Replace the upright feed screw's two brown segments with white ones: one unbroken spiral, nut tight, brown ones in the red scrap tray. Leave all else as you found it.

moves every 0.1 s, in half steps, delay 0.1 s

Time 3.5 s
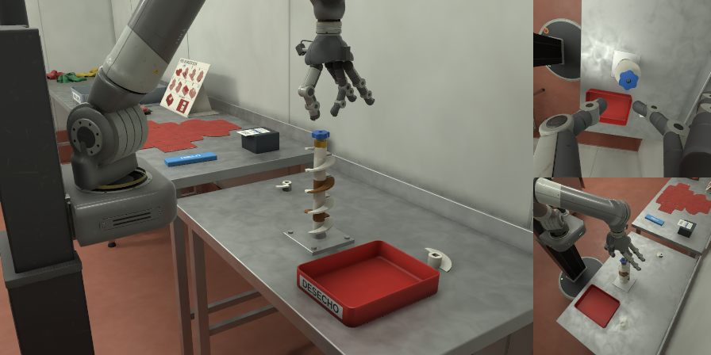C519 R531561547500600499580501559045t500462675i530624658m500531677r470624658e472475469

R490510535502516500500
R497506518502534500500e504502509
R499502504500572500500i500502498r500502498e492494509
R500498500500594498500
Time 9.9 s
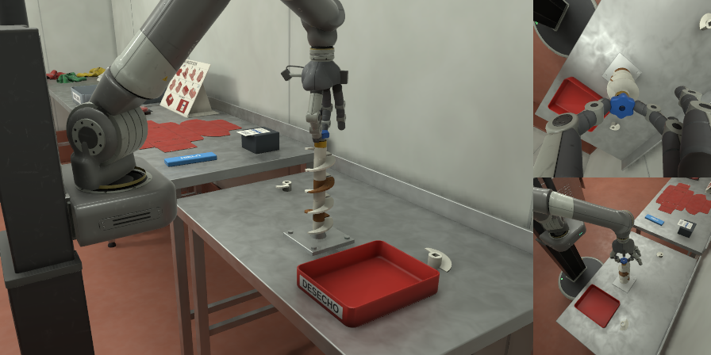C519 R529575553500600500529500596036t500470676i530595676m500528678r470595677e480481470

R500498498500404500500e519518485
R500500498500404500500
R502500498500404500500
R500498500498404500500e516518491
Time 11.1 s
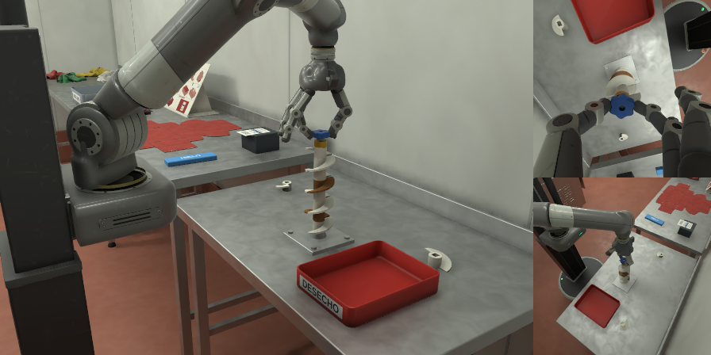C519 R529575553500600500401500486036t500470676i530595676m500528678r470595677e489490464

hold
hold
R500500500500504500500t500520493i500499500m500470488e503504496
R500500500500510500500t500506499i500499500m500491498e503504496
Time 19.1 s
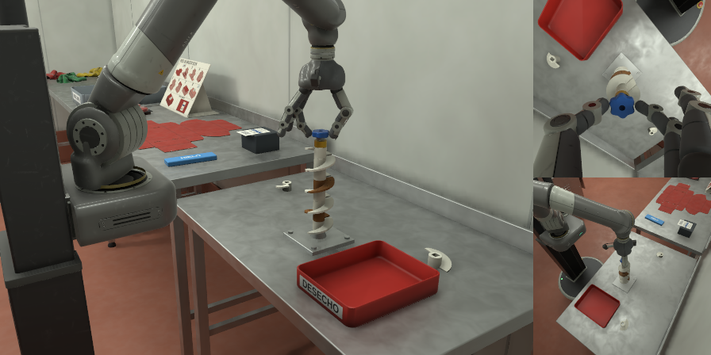C519 R529575553500600500408500540046t500465676i530597675m500534678r470597675e476477474

R500500500500598500500i500516490r500516490
R500500500500600500500i500513491r500515489
R500500500500600500500i500511492r500512491
R500498500500600500500i500509492r500508493e485490516
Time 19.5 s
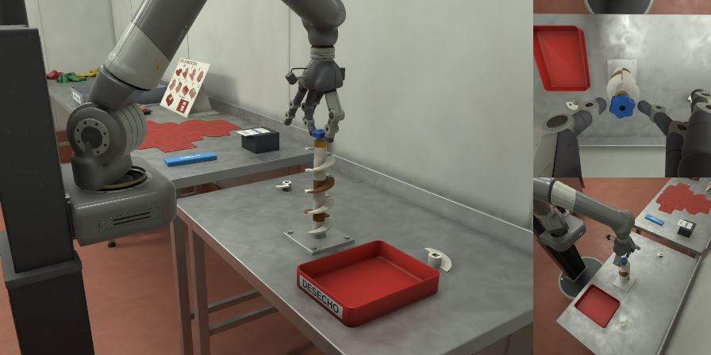C519 R529575553500600500462500592053t500461676i530617663m500537678r470618662e472474478

R500498500500600500500r500504497
R500500498500600500500i500504496r500502498
R500500500500598500500i500503497
R500500500500600500500i500503497
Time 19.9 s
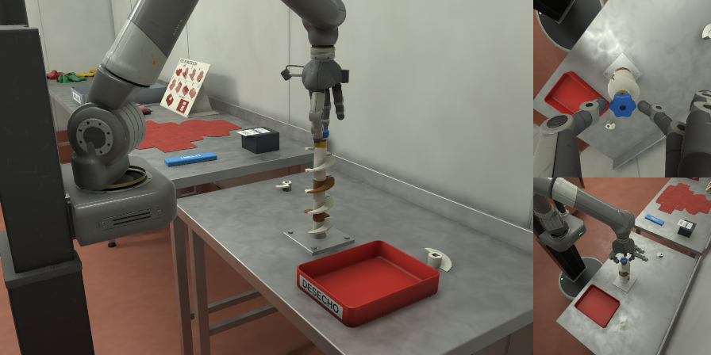C519 R529575553500600500538500593053t500461676i530620661m500537678r470624657e469472483

R500500500500600500500i500503497e487494514
R498498500500598500500i500503497
R498498500500600500500i500506494
R500500500500600500500
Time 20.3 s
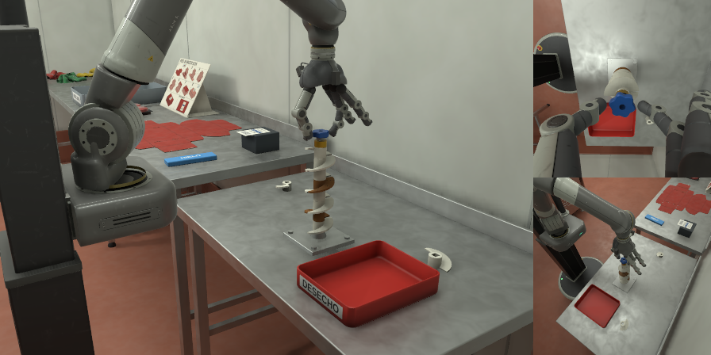C519 R529575553500600500592500539053t500461676i530618663m500537678r470624657e465470486

R500500500500600500500
R500500500500600500500e490496510
R500500500500598498500
R500500500500598498500
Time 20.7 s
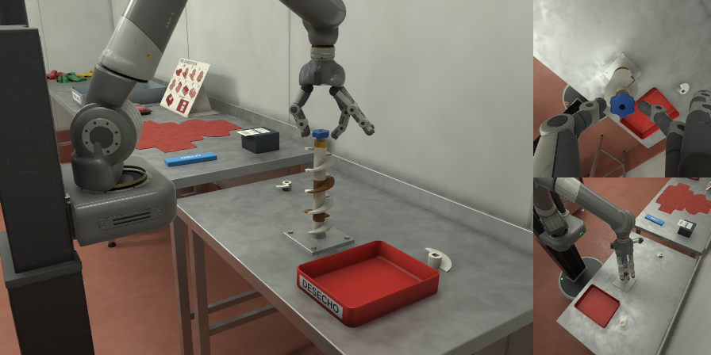C519 R529575553500600500593500463053t500461676i530619662m500537678r470624657e463469490

R500500502500600500500
R500500500500600500500
R500500500500600500500
R498500500500600500500e495500507
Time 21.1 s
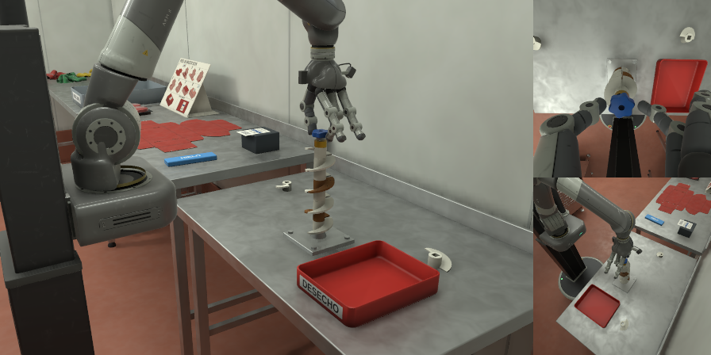C519 R529575553500600500540500408053t500461676i530619662m500537678r470624657e460468493

R500500500500600500500
R502500498500600500500
R500500502500598500500
R500500502500592500500
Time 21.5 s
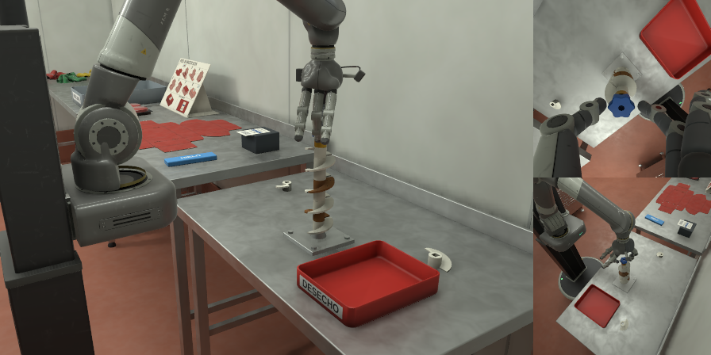C519 R529575553500600500464500407053t500461676i530619662m500537678r470624657e458468495

R500500500500556500500
R500498498500518500500
hold
hold
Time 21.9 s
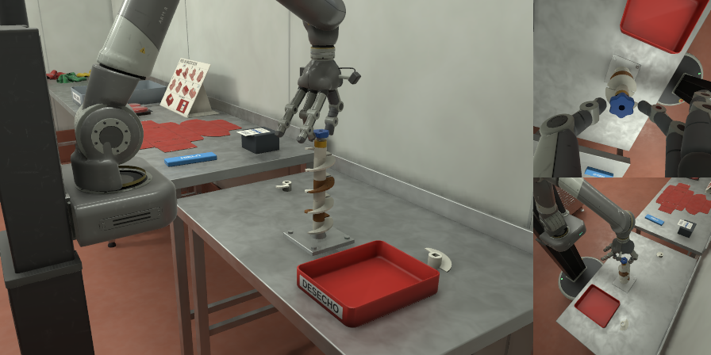C519 R529575553500600500434500425053t500461676i530619662m500537678r470624657e457468497

R500500500500496500500t500504500m500496500
R500500500500490500500t500512500m500488500
R500500500500482500500t500512500m500488500
R500500500500474500500t500512500m500488500
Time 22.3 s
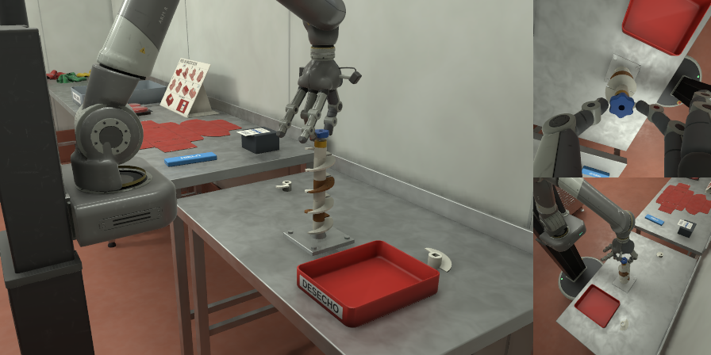C519 R529575553500600500438500422042t500466676i530619662m500531678r470624657e457468497

R500500500500458500500t500504499i500505495m500493498r500499501
R500500498500442500500t500514495i500502498m500477491r500495505
R498502498500422500500t500523490i500498501m500463482r500493506e509502485
R500500500500408500500t500527489i500495504m500461481r500493506
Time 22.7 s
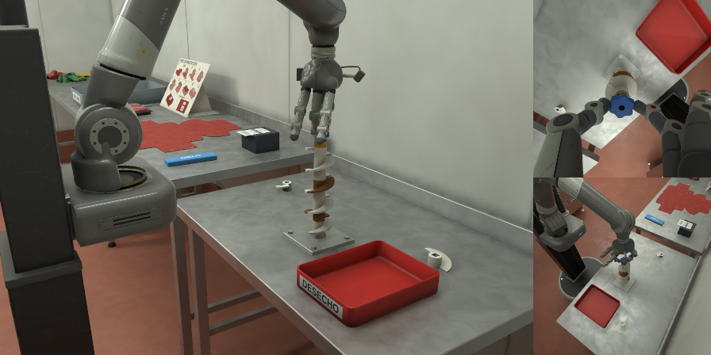C519 R529575553500600500472500404036t500469676i530618663m500528678r470623659e458468496

R500498500500402500500t500529489i500495504m500459481r500492506
R498498500500400500500t500529489i500496502r500492506
R498498498500400500500i500497502r500492506
R498498498500400500500r500492505
